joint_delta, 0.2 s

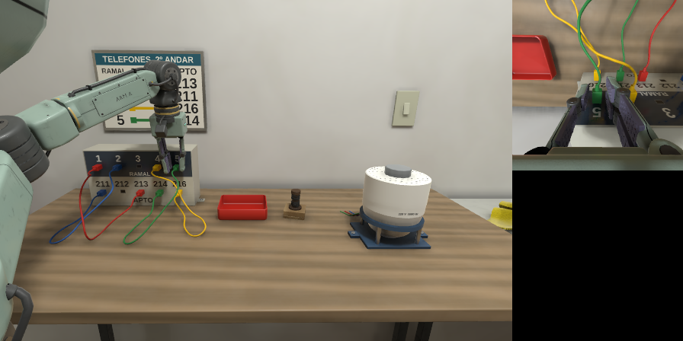R joints -43 107 76 66 -95 -101 -35, 857 85 144, 17 3 -98, -15 99 0, 28. Torso joints 584. Base. Camera 134 -243 362, 95 12 -29, 13 -99 1

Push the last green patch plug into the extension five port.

R490520495505480490498500 T501 B500500500
